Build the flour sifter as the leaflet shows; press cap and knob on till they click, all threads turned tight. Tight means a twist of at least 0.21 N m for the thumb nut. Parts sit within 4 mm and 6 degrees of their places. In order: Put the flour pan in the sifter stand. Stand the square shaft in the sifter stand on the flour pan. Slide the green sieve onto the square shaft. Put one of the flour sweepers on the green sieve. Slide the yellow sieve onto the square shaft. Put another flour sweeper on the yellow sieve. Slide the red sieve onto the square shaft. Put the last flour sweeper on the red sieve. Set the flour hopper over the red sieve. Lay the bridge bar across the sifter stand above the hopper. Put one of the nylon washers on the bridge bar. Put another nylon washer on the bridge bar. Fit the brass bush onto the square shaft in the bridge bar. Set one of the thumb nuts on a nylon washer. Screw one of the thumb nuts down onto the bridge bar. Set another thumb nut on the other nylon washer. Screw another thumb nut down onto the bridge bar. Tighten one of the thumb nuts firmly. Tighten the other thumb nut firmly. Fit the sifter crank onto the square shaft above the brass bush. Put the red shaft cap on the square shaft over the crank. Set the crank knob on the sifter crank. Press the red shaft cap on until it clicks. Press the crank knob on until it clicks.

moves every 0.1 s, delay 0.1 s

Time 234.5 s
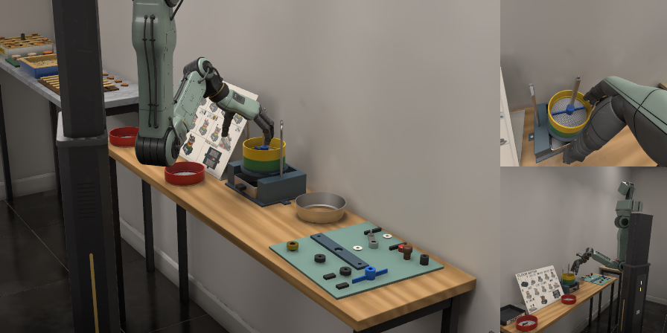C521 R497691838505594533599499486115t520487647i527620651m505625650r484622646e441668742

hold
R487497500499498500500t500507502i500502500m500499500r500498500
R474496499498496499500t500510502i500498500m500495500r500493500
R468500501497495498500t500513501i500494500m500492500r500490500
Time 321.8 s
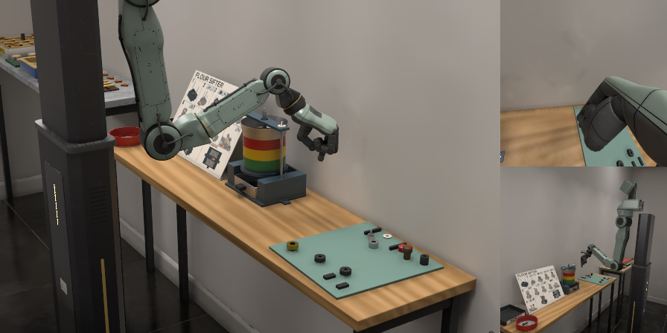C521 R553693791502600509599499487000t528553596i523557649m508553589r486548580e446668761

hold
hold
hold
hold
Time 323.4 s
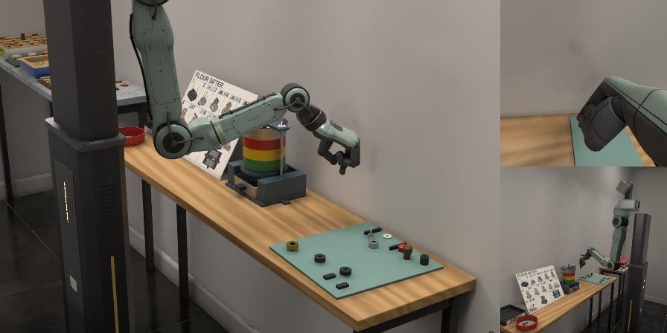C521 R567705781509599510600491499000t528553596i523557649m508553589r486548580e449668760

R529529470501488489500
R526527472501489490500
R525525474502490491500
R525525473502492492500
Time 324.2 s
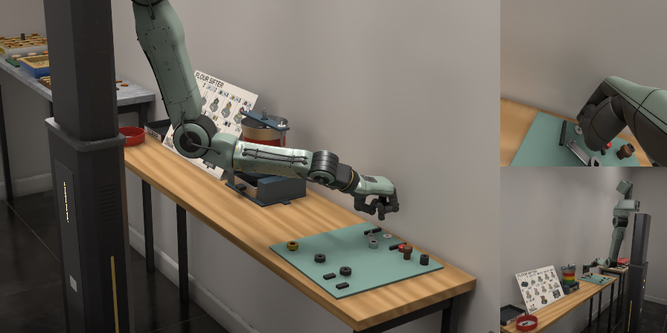C521 R591727758528594519591468525000t528553596i523557649m508553589r486548580e468664752

R505504495
hold
hold
hold
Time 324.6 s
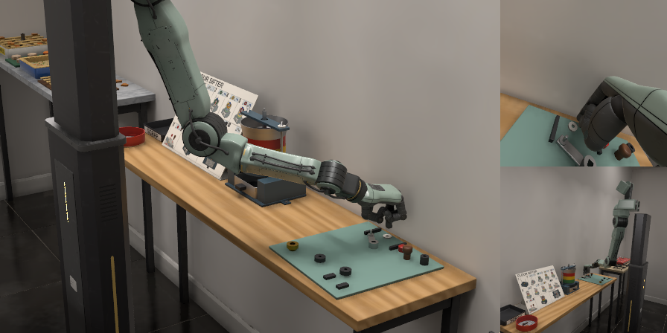C521 R593729755528594519591467526000t528553596i523557649m508553589r486548580e470664751

hold
hold
hold
R498510501
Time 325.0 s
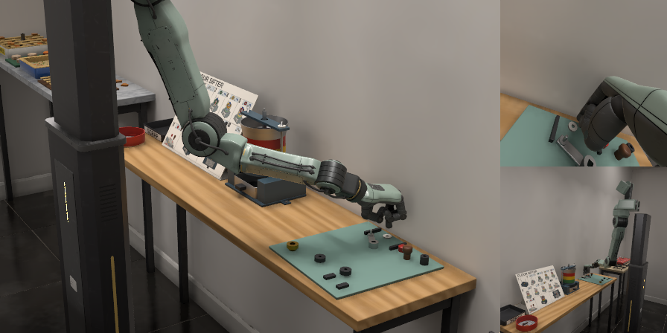C521 R593729755528594519591468526000t528553596i523557649m508553589r486548580e470664751

R498518501
R498516499
R499508496
R498503492
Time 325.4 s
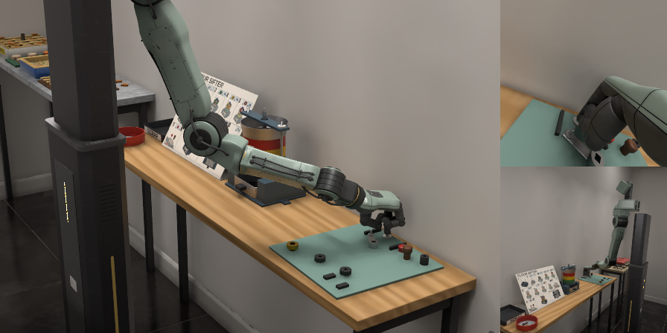C521 R592735755528594519591468526000t528553596i523557649m508553589r486548580e471663751

R498501488
R497501487
R497501487
R497501487i500501500
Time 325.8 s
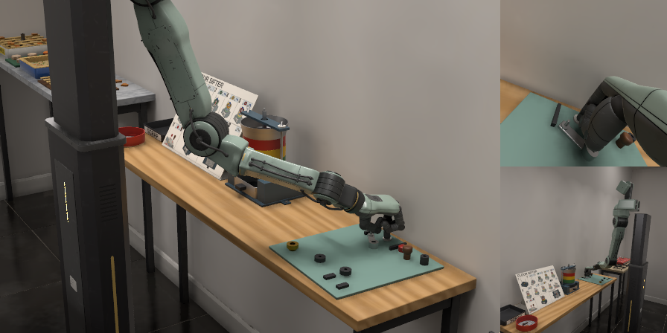C521 R591735750528594519591467526000t528553596i523557649m508553589r486548580e471663749

R497501487500500500500
R497500487
R497500487i500502501
R498501488
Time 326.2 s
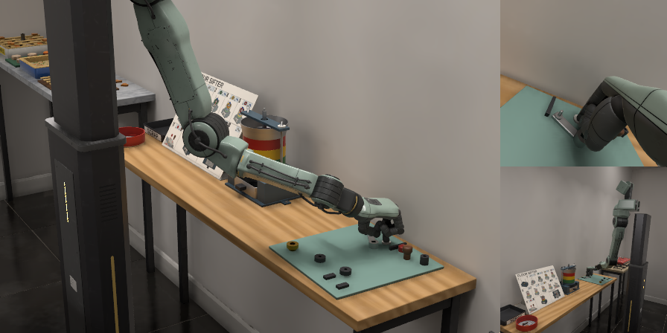C521 R590735745529594519591467526000t528553597i523557649m508553589r486548580e471663748

R498499488
R498490492
R499480497i499500500
R499474500
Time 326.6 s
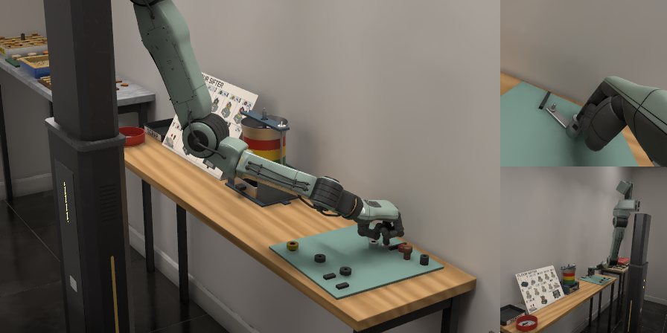C521 R589732740529594519591467526000t528553596i523558649m508553589r486548580e470663747

R500474500i500499500
R500484500
hold
R501500500
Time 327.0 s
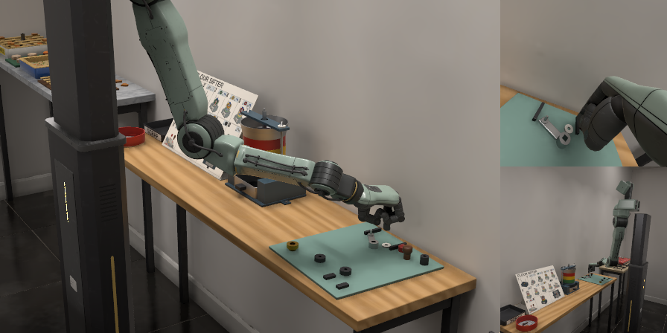C521 R589724740528594519591467526000t528553596i523557649m508553589r486548580e468664748

hold
hold
hold
hold
Rt499500503i499504501
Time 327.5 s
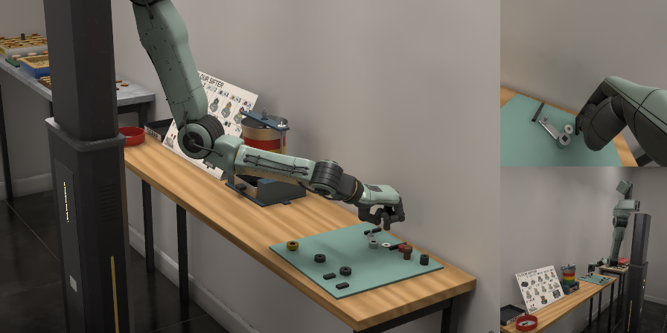C521 R589724740528594519591467526000t528553596i523557649m508553589r486548580e468664748

Rt498498521i497520504
Rt495478545i496544504
Rt494451548i497557500
Rt494439529i499547495
